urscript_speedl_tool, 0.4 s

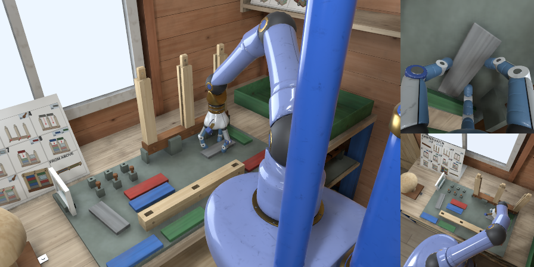R 40 711 1064, 0 100 0, -65 0 76, 62, tips 0 -37 147, 33 22 147, -34 22 147. Base. Camera 1519, -2 53 85, 100 3 0

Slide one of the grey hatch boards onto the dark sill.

speedl(in_tool([0.000, 0.000, -0.028, 0.00, 0.00, 0.00]), a=5)
rq_move(172)
set_thumb([0.000, 0.008, -0.004])
set_index([0.003, -0.009, -0.001])
set_middle([-0.001, -0.011, -0.001])
set_base([0.000, 0.000, 0.000])
